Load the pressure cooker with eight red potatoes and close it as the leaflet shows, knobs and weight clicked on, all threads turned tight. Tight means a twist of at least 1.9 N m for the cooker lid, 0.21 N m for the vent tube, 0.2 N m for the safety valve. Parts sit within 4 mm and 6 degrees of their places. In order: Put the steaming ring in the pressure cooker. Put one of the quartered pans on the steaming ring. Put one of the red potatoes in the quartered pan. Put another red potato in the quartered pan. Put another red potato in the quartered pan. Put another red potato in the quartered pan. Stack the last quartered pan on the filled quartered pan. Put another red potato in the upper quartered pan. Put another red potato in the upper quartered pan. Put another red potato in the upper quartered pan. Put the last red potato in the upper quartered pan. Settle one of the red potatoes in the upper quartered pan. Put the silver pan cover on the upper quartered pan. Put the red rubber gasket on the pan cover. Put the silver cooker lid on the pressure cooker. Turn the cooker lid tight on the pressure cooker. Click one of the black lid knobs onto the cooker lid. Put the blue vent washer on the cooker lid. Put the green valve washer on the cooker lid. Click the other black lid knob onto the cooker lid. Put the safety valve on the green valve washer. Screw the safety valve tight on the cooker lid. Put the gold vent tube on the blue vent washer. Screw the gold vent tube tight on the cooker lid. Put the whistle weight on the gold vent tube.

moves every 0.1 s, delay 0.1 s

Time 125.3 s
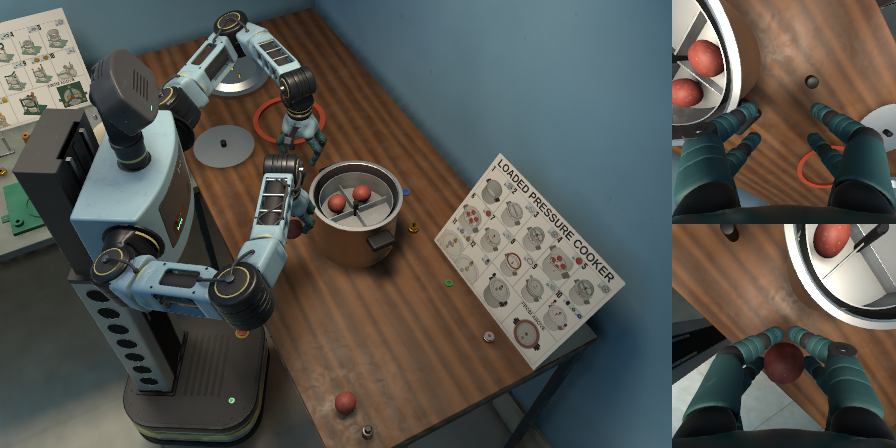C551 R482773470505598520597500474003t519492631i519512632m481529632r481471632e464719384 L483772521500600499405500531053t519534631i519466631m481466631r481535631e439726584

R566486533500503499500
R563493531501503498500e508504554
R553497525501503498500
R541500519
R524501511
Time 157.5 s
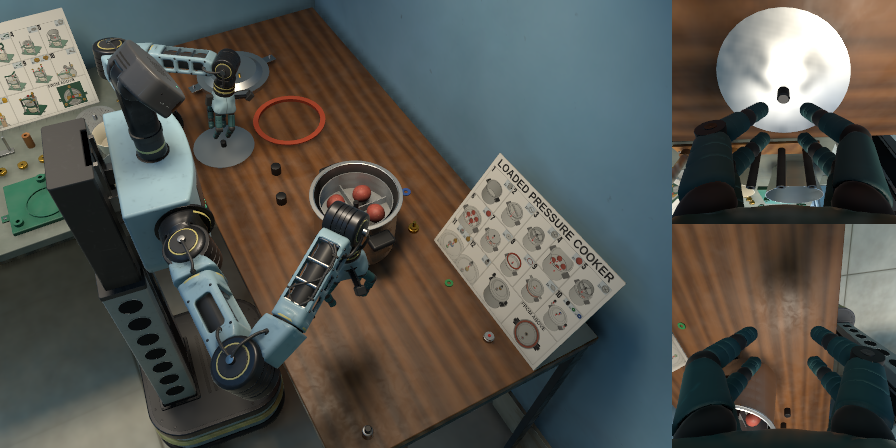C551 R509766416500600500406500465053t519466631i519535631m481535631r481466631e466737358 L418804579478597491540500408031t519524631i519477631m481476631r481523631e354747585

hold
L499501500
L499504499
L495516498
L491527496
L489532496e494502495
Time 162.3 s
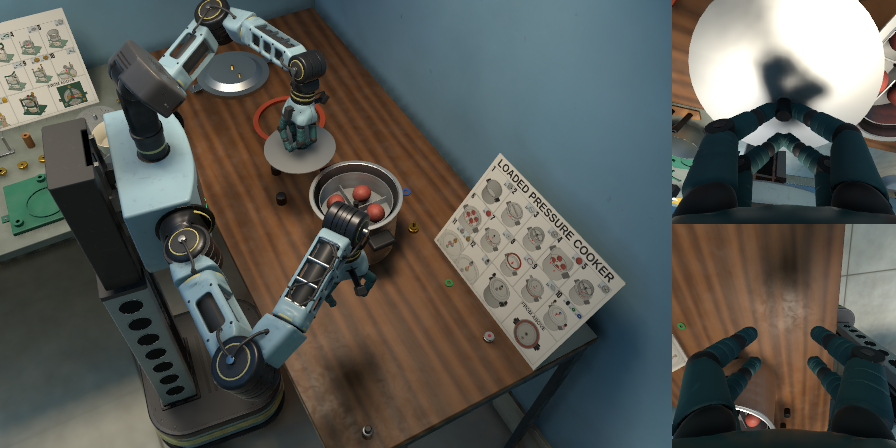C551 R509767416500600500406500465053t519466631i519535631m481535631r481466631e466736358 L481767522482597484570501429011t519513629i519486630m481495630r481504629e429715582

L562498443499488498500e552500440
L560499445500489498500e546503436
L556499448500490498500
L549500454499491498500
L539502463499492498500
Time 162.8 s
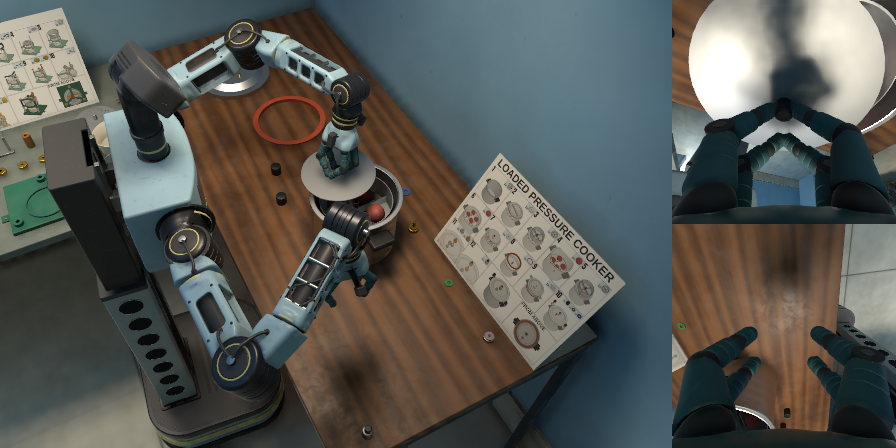C551 R509767415500600500406500465053t519466631i519535631m481535631r481466631e466736358 L506766499484597482580502440010t519513629i519486630m481495630r481504629e451715557

L527503475
L514502487
hold
hold
hold
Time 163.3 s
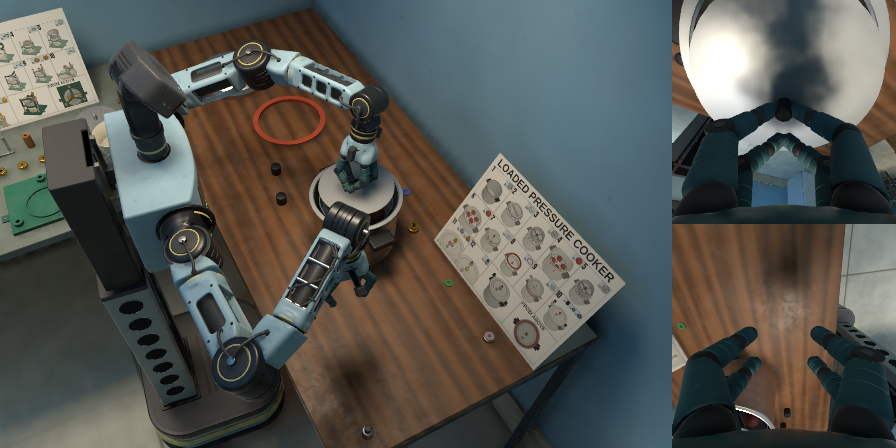C551 R509767415500600500406500465053t519466631i519535631m481534631r481466631e466736358 L515767490486597480583501445010t519513629i519486630m481495630r481504629e457719541

hold
Lt500475486i500540471
hold
L498499501
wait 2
L498499501
hold
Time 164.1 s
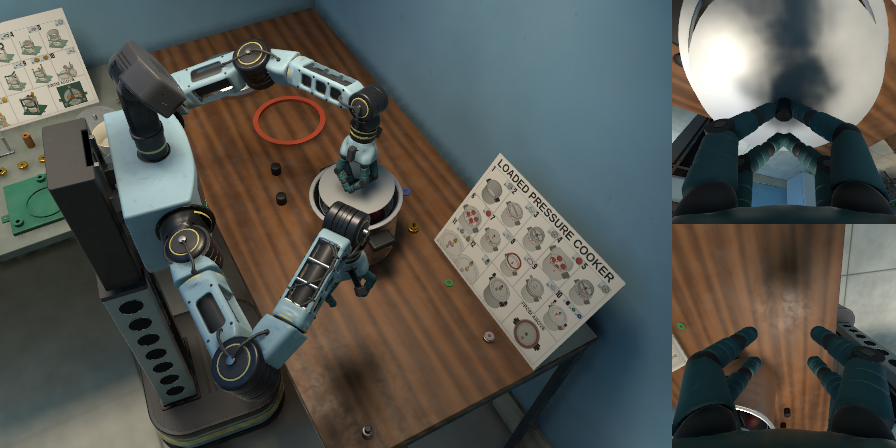C551 R509767415500600500406500465053t519466631i519535631m481535631r481466631e466736358 L515767490487597480584500445010t519513629i519486630m481495630r481504629e457718542

hold
L498511501501500501500
L499522501502500503500
L499529501
L499527501
L498521501
L498514501
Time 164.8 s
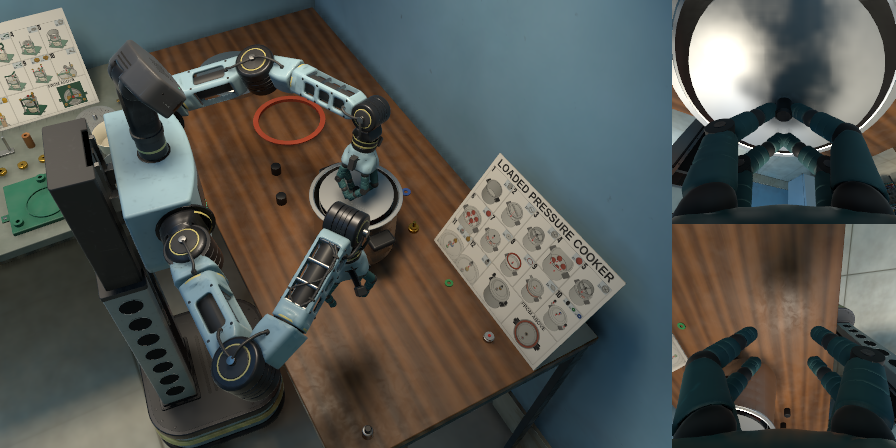C551 R509767415500600500406500465053t519466631i519535631m481535631r481466631e466736358 L515775490484597482583504445011t519513629i519486630m481495630r481504629e458722541

L498507501
hold
hold
hold
Lt500480491i501532480m500529479r500471480
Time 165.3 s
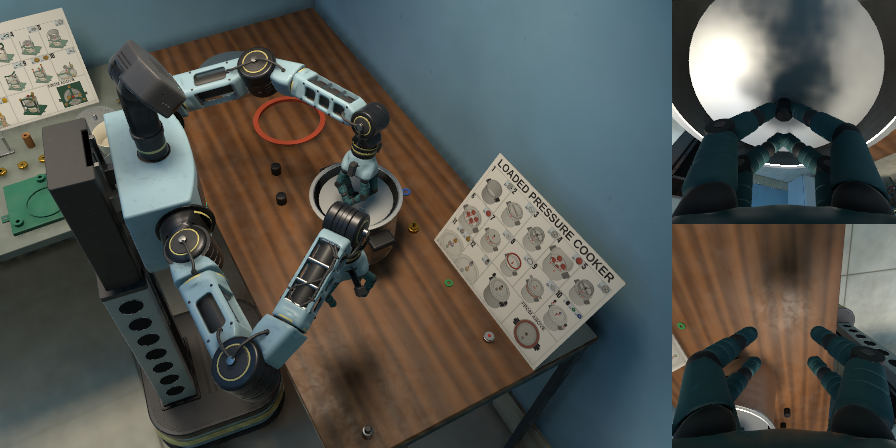C551 R509767415500600500406500465053t519466631i519535631m481535631r481466631e466736358 L515779490484597482584503445011t519513630i519486630m481495630r481505630e458724541

Lt500493497i500512495m500511494r500489494
L498498501t500501500i500499500m500499500r500501500
Lt500503500i500497500m500497500r500503500
Lt500505500i500495500m500495500r500505500
L499496501t500511500i500490500m500485500r500515500
L498483502t500510501i500492500r500515501
L497471507t500504501i500496500m500488501
L491471524501501499500
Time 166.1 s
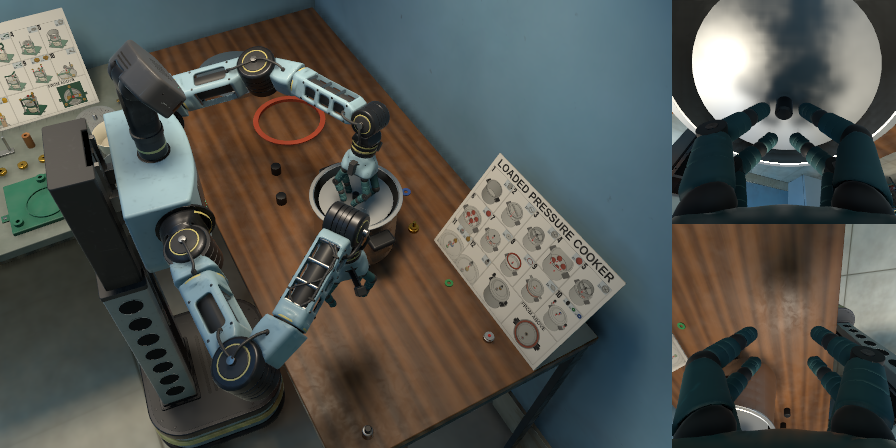C551 R509767415500600500406500465053t519466631i519535631m481535631r481466631e466736358 L515778491484597482583504445031t519524630i519477631m481483631r481517630e458723541

L485480545502502498500r500503500
L480491564503502497500
L477497575503503496500e471488558
L476500580504503497500
L475502580504503497500
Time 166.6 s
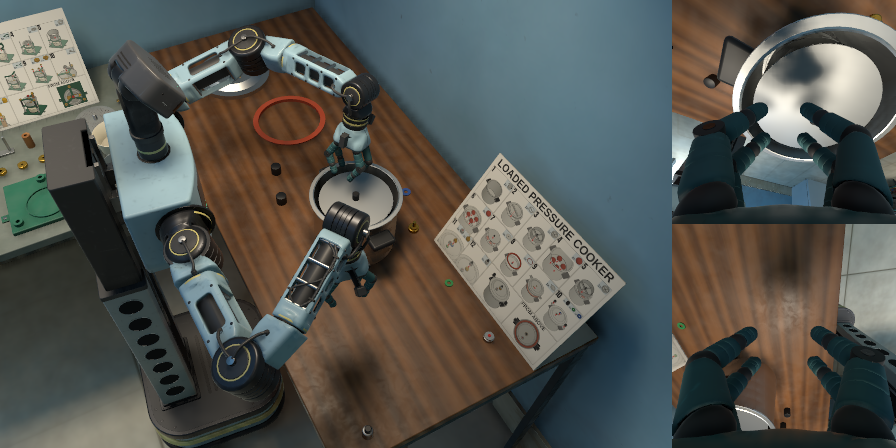C551 R509767416500600500406500465053t519466631i519535631m481535631r481466631e466736358 L510770508488598485583502444031t519524631i519476631m481477631r481523631e451717557

L475507580504503497500
L475514579504503497500
L476524577504503497500
L477532574505503497500
L478538572505503497500e464516531
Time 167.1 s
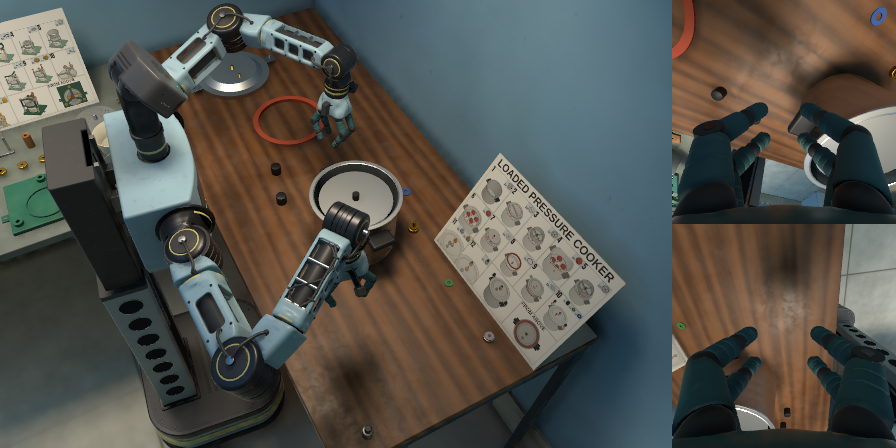C551 R509766415500600500406500465053t519466631i519535631m481535631r481466631e466736358 L501774541493599490580500440031t519524631i519476631m481477631r481523631e435718578

L478540571504502497500e465516527
L478541570504502497500
L478542569504502497500
L478543568504503497500
L479542565504503497500
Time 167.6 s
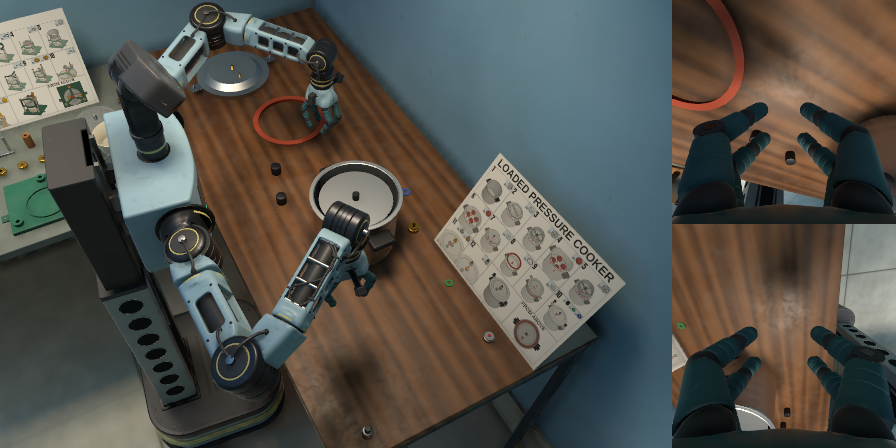C551 R509766416500600500406500465053t519466631i519535631m481535631r481466631e466736358 L493790570497600495578499438031t519524631i519476631m481477631r481523631e420725590

L483539553504502498500
L488533539503501498500
L493522522
L496511510
hold
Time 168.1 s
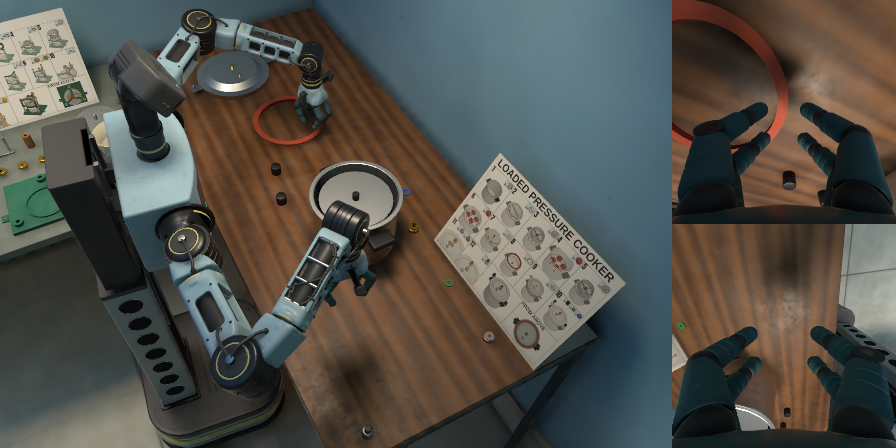C551 R509766416500600500406500465053t519466631i519535631m481535631r481466631e466736358 L487805591500600499576500435031t519524631i519476631m481477631r481523631e412732594

hold
hold
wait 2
L500499499
hold
L500499499
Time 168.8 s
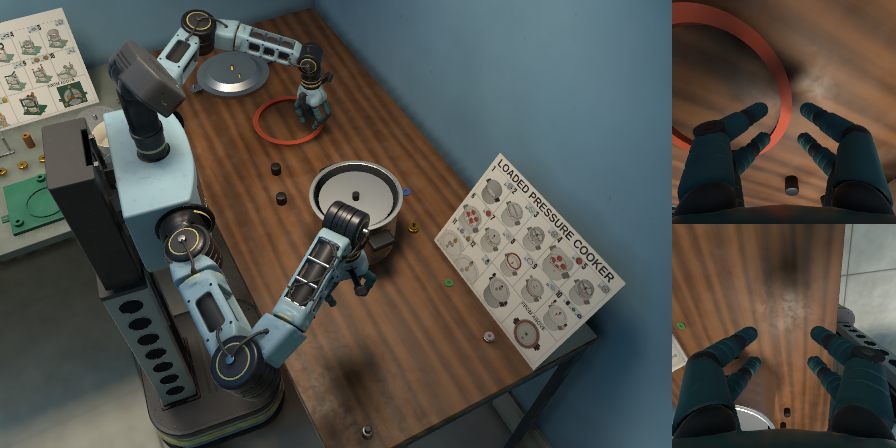C551 R509766416500600500406500465053t519466631i519535631m481535631r481466631e466736358 L487806592500600500576500435031t519524631i519476631m481477631r481523631e412733595

hold
hold
L499510500
L499521500
L499530500
L500532501e508509498
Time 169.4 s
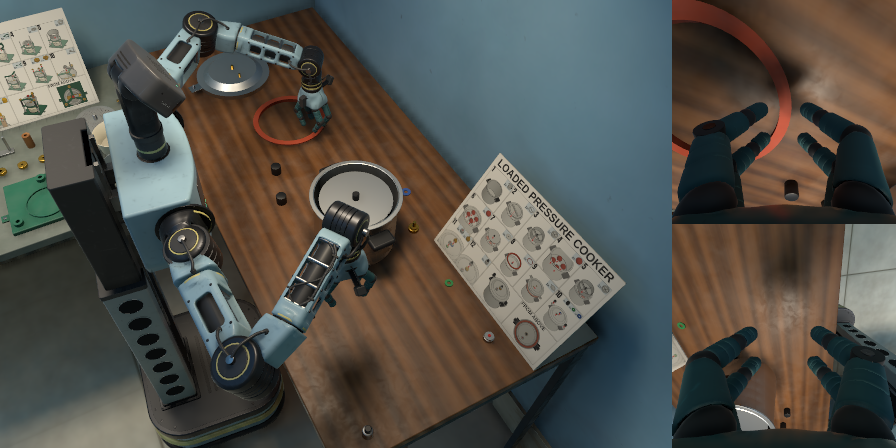C551 R509766416500600500406500465053t519466631i519535631m481535631r481466631e466736358 L487810592500600500576500435031t519524631i519476631m481477631r481523631e413733594

L499528500e507508498
L499521500e507505498
L499512500
hold
hold
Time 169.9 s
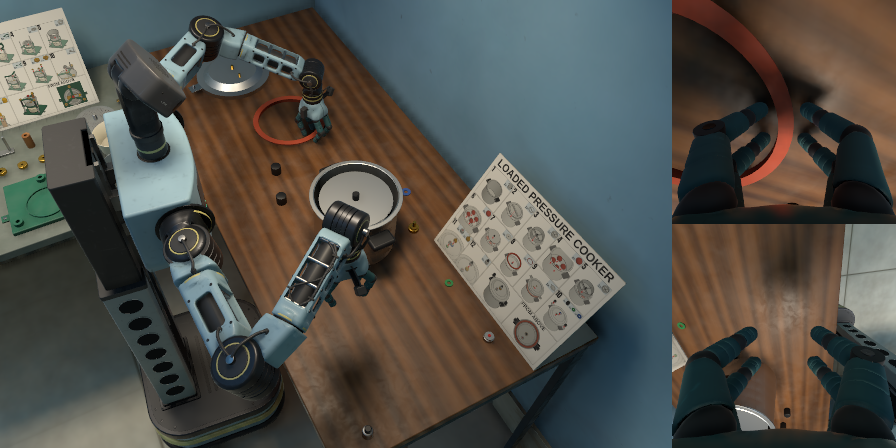C551 R509766416500600500406500465053t519466631i519535631m481534631r481466631e466736358 L487820592500600500576500436031t519524631i519476631m481477631r481523631e416736594

hold
Lt500495500i500504500m500505500r500496500
hold
Li500504500r500496500
Lt500495500i500504500m500505500r500496500
Li500504500m500505500r500496500
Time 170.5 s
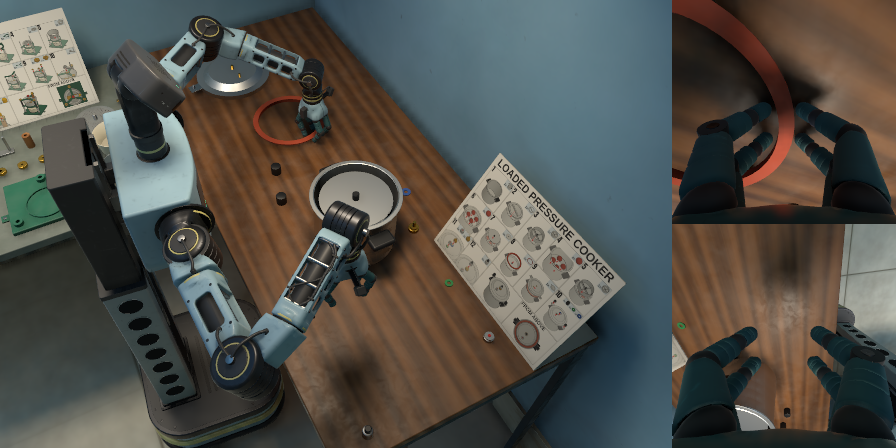C551 R509766416500600500406500465053t519466631i519535631m481535631r481466631e466736358 L487820592500600500576500435023t519519631i519480631m481480631r481520631e416736594

Lt500496500i500504500m500505500r500496500
Lt500495500i500504500m500506500r500496500
Li500504500m500506500r500496500
Lt500501500i500504500m500506500r500496500
Lt500499500i500501500m500502499r500499500
Lt500488495i500516493m500518492r500484493
Lt500477488i500531482m500533481r500469482
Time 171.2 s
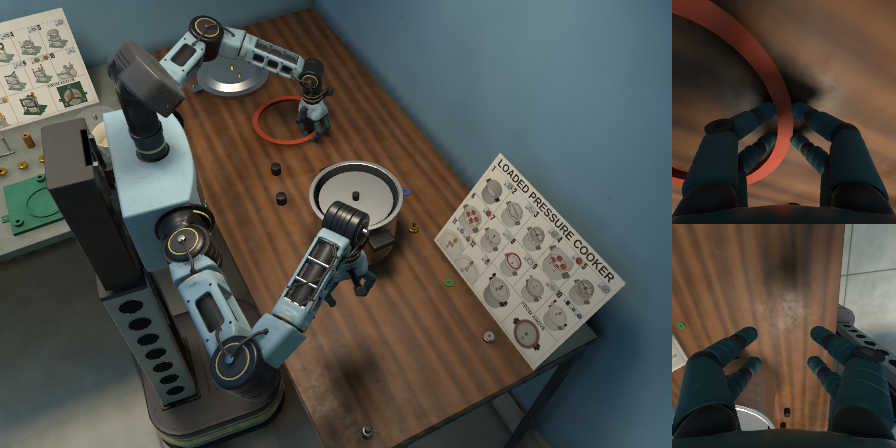C551 R509766416500600500406500465053t519466631i519535631m481535631r481466631e466736358 L487819592500600500576500435014t519515631i519485631m481484632r481515631e416736594

Lt500471482i500540471m500542470r500460471
hold
Lt499473484m500540471
hold
L499496499
L499489499
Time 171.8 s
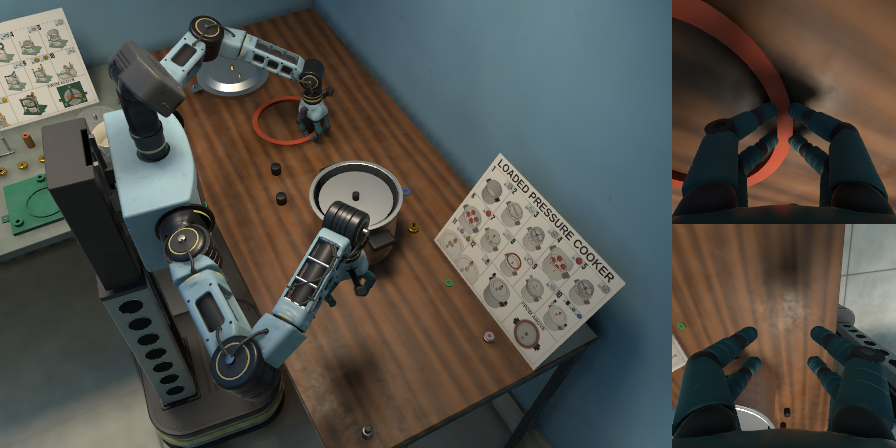C551 R509766416500600500406500465053t519466631i519535631m481535631r481466631e466736358 L487820592500600500576500435009t519511630i519486630m481487631r481512630e416737594

L500479497500498500500
L502470494500495500500
L506464487500490500500
L510460478500483500500
L514458470501476500500
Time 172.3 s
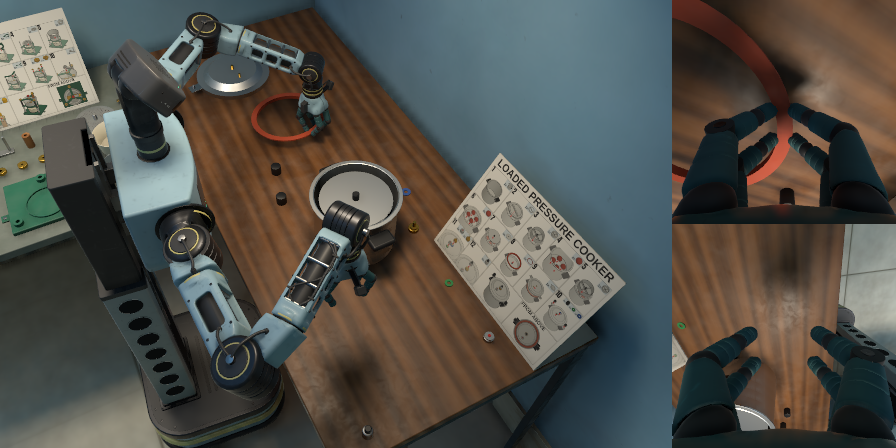C551 R509766416500600500406500465053t519466631i519535631m481535631r481466631e466736358 L488811590500600500579500439009t519511630i519486631m481487631r481512630e414734594

L517457465501472500500
L518457463500470500500
L518457462500469500500e521480487
L518457461499469500500t500474485i500540471e524477484
L518456461500469500500
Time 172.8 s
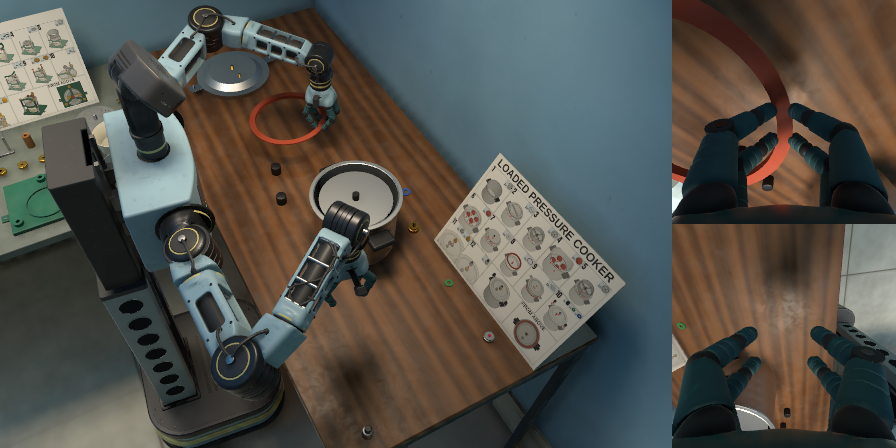C551 R509766416500600500406500465053t519466631i519535631m481535631r481466631e466736358 L495794577501600500596499473009t519511630i519486631m481487631r481512630e420727591

L518457461499469500500
L518457462500469500500
L518461462499468500500
L518466462500469500500
L518475461499469500500
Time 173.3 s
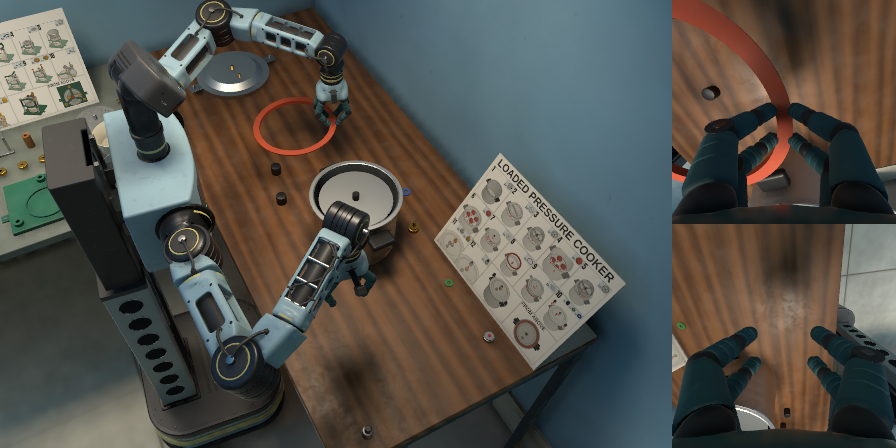C551 R509766416500600500406500465053t519466631i519535631m481535631r481466631e466736358 L503777561501600501598499518009t519511630i519486631m481487631r481512630e429718583

L517485462500469500500
L518492462499469500500
L518496462500469500500
L518498462499469500500
L517498462500469499500
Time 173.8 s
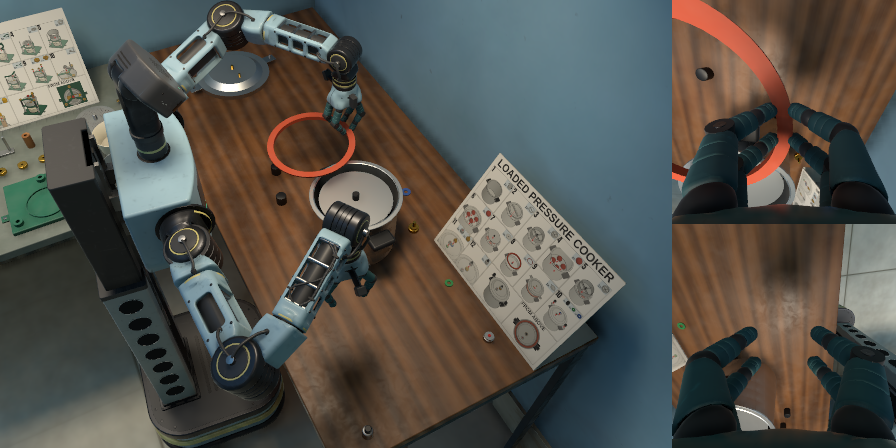C551 R509766416500600500406500465053t519466631i519535631m481535631r481466631e466736358 L510770544500600500581500559009t519511630i519486631m481487631r481512630e439713573

L517498463500469499500
L517498462500469499500
L517499464499470499500
L516499467499472499500
L513500472499476499500
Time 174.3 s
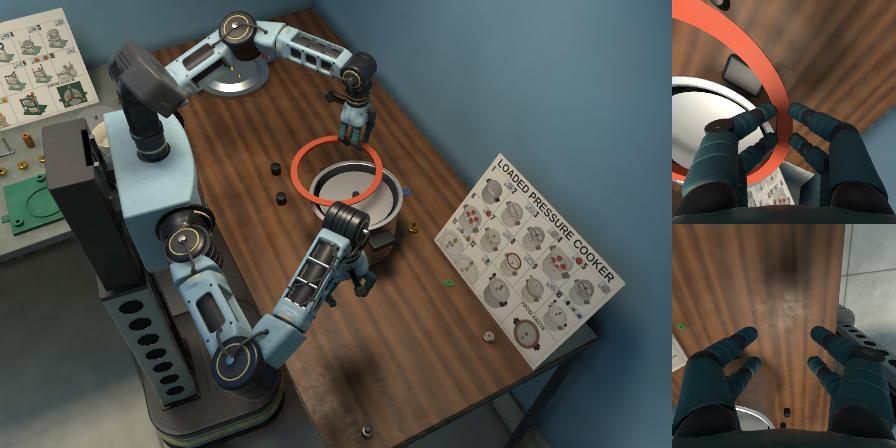C551 R509767415500600500406500465053t519466631i519535631m481535631r481466631e466736358 L518769528500600501548499588009t519511630i519486631m481487631r481512630e448713560

L510501478500481499500
L506502485500487499500t500475486i500540470
L502502492
L500501497
hold
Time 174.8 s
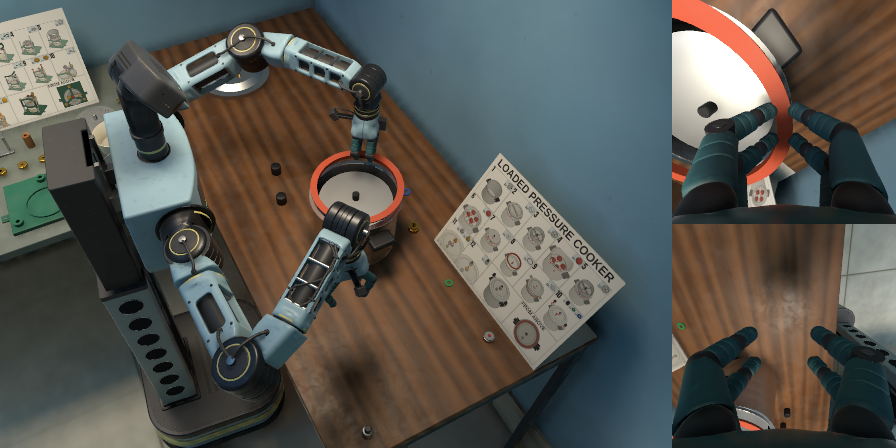C551 R509767415500600500406500465053t519466631i519535631m481535631r481466631e466736358 L523770519500600501523499597009t519511630i519486631m481487631r481512630e452714551

L498499501499500500500
hold
L498501501
L497509502497500501500e500503502
L496517503495500501500
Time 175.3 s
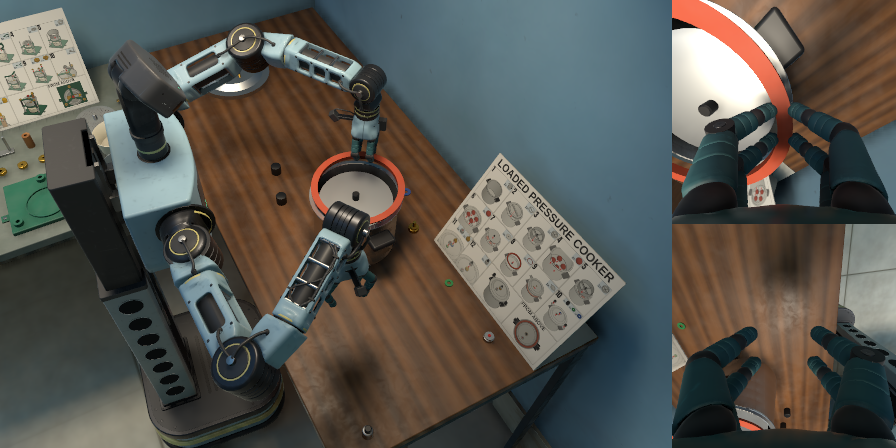C551 R509767415500600500406500465053t519466631i519535631m481535631r481466631e466736358 L523770519500600500522500597009t519511630i519486631m481487631r481512630e452714551

L496520503495500501500
L496518502
L497511501
L498505501499500500500
hold
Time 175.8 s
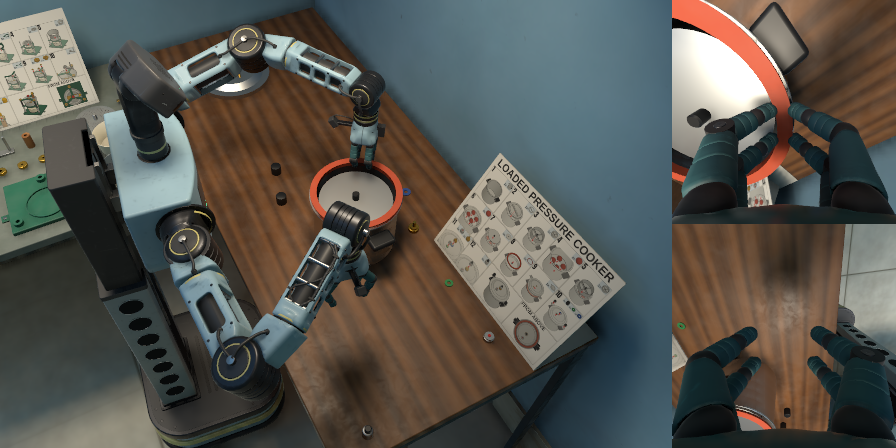C551 R509767416500600500406500465053t519466631i519535631m481535631r481466631e466736358 L522777520499600496522504597009t519511630i519486631m481487631r481512630e452716554

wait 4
L498499501
hold
Li500541469
L498500501
hold
hold
hold
L498498501t499487495i500524488m500523489r500478489
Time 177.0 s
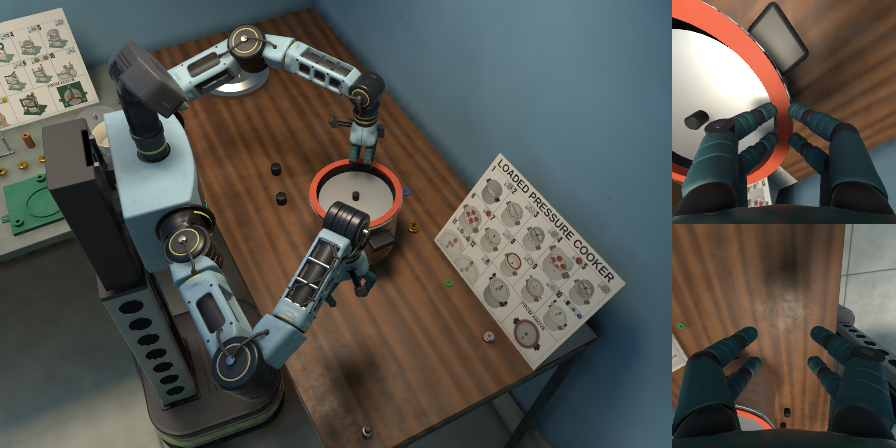C551 R509767415500600500406500465053t519466631i519535631m481534631r481466631e466736358 L522778520499600495522505597009t519511630i519486631m481487631r481512630e452716554

Lt500499500i500499500m500499500r500499500
L498497501t500502500i500498500m500498500r500502500
Lt500504500i500496500m500496500r500504500
Lt500507500i500496499m500495499r500506500
L498497501500501500500t500507500i500495499m500495499r500507500
L494487507500504500500t500505501i500497500m500497500r500505501
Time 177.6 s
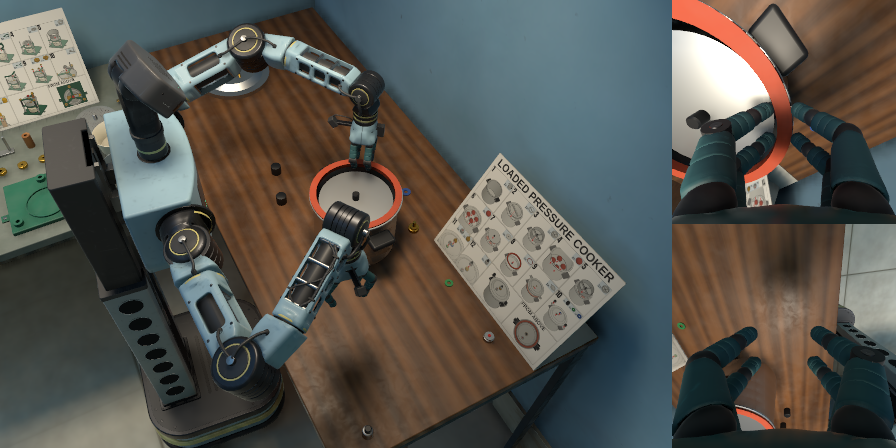C551 R509767415500600500406500465053t519466631i519535631m481535631r481466631e466736358 L522777520499600495522505597018t519516630i519481631m481482631r481516631e452716554

L487477515500509499500
L475478531500517499500r500501500
L463486546500525499500
L455496558500531499500
L450502564501535499500
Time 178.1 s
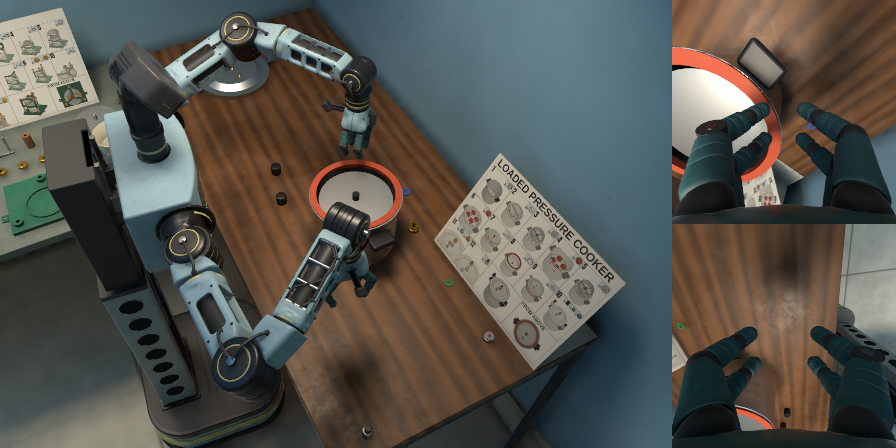C551 R509767415500600500406500465053t519466631i519535631m481535631r481466631e466736358 L516771528500600495538504592026t519521631i519478631m481479631r481521631e446712563

L449506565501537499500
L448509565501537499500
L448511565501537500500e444513541
L448512565501537500500
L448513565501537500500
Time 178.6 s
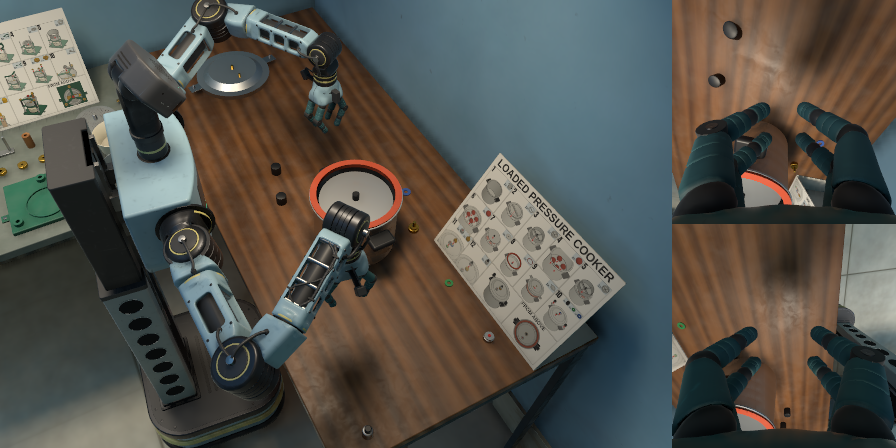C551 R509767416500600500406500465053t519466631i519535631m481535631r481466631e466736358 L496773555501600496578502562026t519521631i519478631m481479631r481521631e424715585

L449514565501537500500
L449514565501537500500
L449514565501537500500
L448514565501536500500
L448514565501536500500
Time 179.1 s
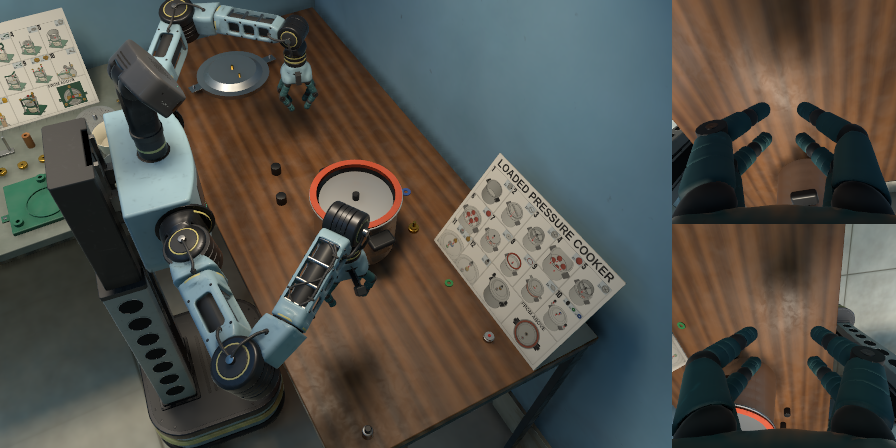C551 R509766416500600500406500465053t519466631i519535631m481535631r481466631e466736358 L476779582501600497599500514026t519521631i519478631m481479631r481521631e399725596

L448514565501537500500
L449514565502537500500
L449513565502537500500
L449513565502536500500
L448514565502537500500
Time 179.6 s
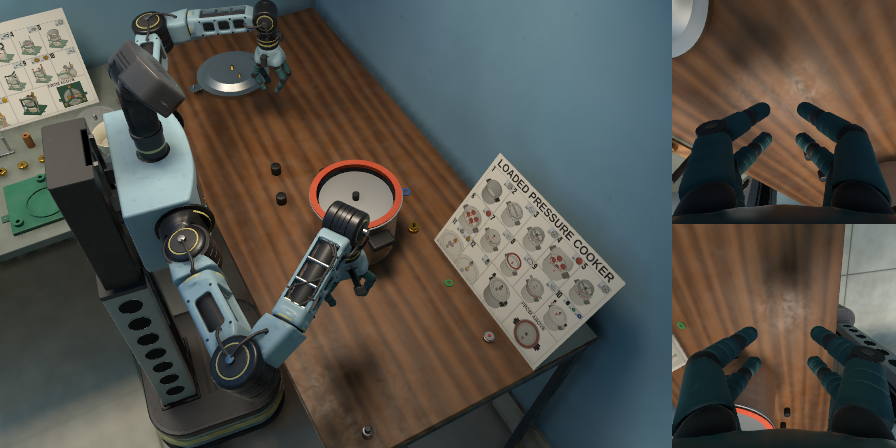C551 R509766416500600500406500465053t519466631i519535631m481535631r481466631e466736358 L455784608501600497593498463026t519521631i519478631m481479631r481521631e380736597

L448514565502537500500
L448513564502537500500
L448513565502536501500
L448513565502536501500
L449514565502537500500
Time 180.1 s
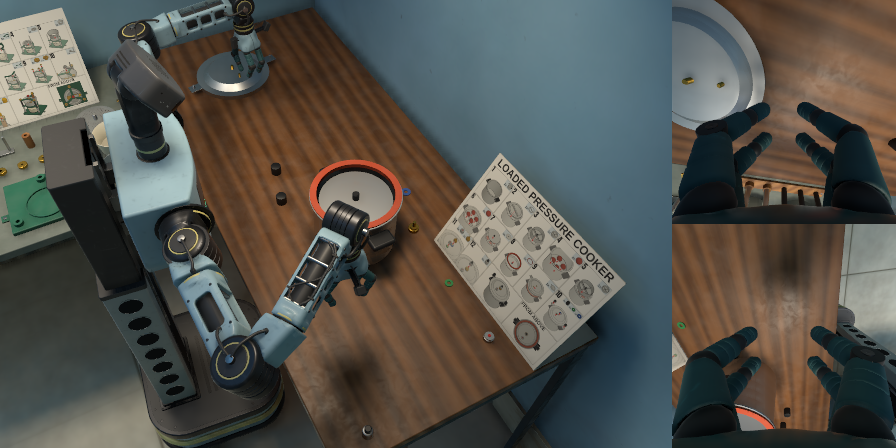C551 R509766416500600500406500465053t519466631i519535631m481535631r481466631e466736358 L435790635501600498562498422026t519521631i519478631m481479631r481521631e371741594

L450514563502536500500
L452515559502534500500
L459516549502528501500
L470516537502521501500
L482511522502513501500
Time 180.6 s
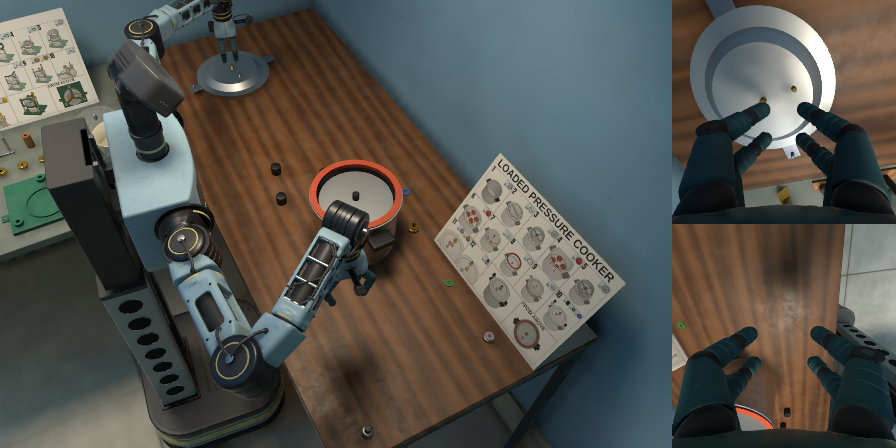C551 R509766416500600500406500465053t519466631i519535631m481535631r481466631e466736358 L416796661501600498518498402026t519521631i519478631m481479631r481521631e376739596

L491506511
hold
hold
L499499499501500500500
hold
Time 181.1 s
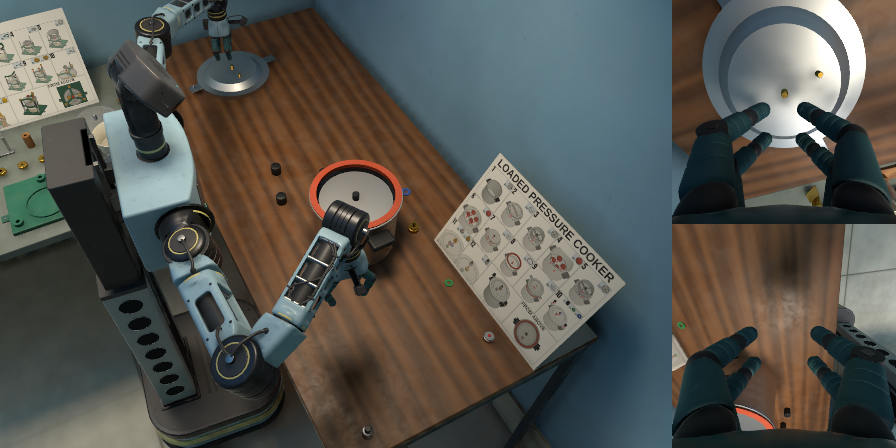C551 R509766416500600500406500465053t519466631i519535631m481534631r481466631e466736358 L411799667500600499507499400026t519521631i519478631m481479631r481521631e381739597

hold
hold
L500500499t499497499i500503499m500504499r500497499
L500503499t499494498i500508498m500509497r500492498
L500516499t499500500i500501500m500501500r500499500
L499528499t500502501m500498501r500501501
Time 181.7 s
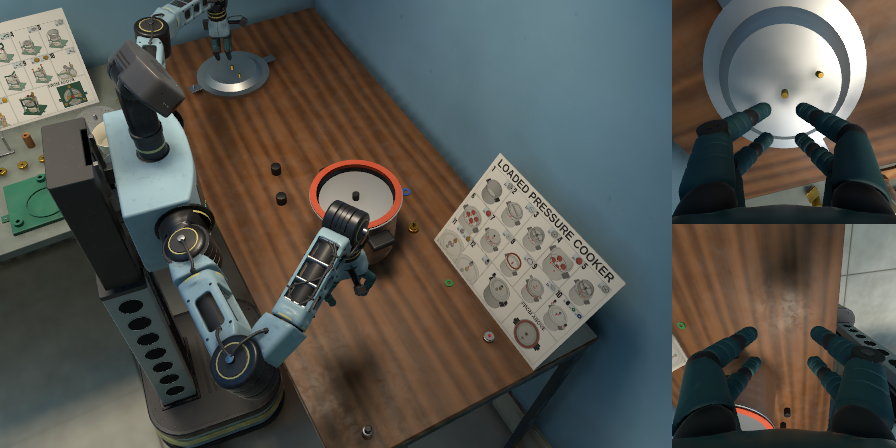C551 R509766416500600500406500465053t519466631i519535631m481535631r481466631e466736358 L411800666500600500507500400021t518518630i519481630m481482630r481519630e380739597

L499533499
L499529499
L499518499
hold
hold
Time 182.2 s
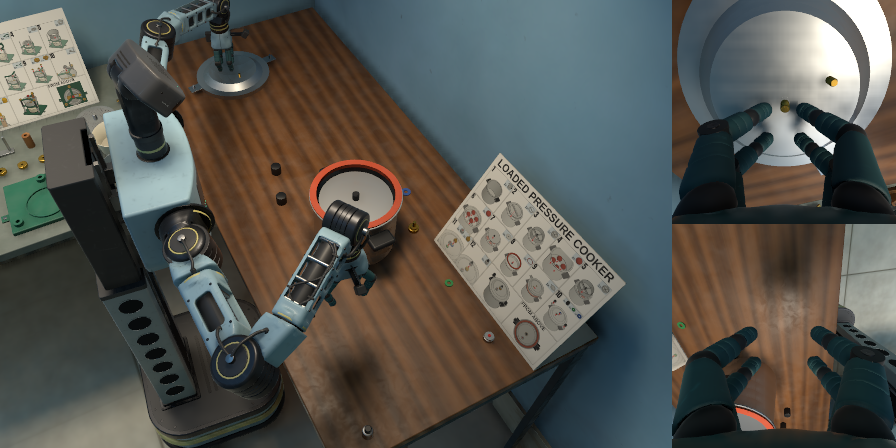C551 R509766416500600500406500465053t519466631i519535631m481535631r481466631e466736358 L411811667500600500507500400024t518520631i519480631m481480631r481519631e383741597

L499500498
hold
L500499499500499500500
L500499499
hold
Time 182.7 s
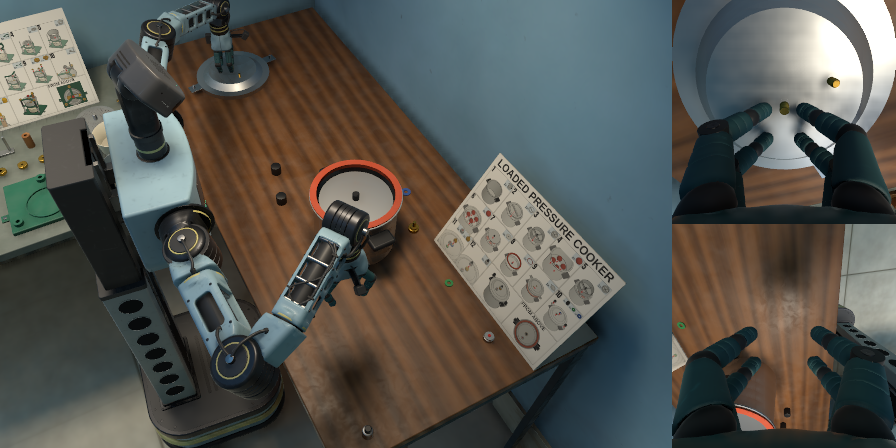C551 R509766416500600500406500465053t519466631i519535631m481535631r481466631e466736358 L411812666500600500507500400024t518520631i519480631m481480631r481519631e382741597

hold
Lt500495500i500504500m500505500r500495500
hold
Lt500494500m500505500r500495500
Lt500494500i500504500m500505500r500495500
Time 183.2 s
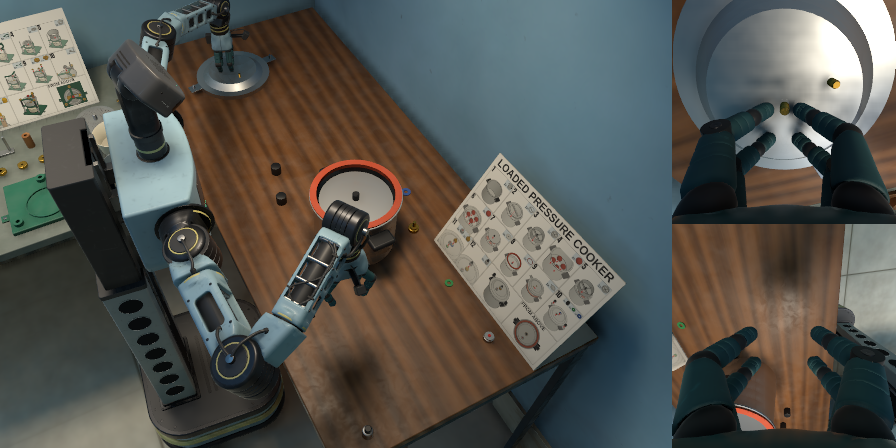C551 R509766416500600500406500465053t519466631i519535631m481535631r481466631e466736358 L411812666500600500508500400017t518516631i519483631m481484631r481516631e383741597

Lt500494500i500504500m500505500r500495500
Lt500494500m500505500r500495500
Lt500500499i500504501m500505500r500495500
Lt500500499i500504500m500505500r500495500
Li500504500m500505500r500495500
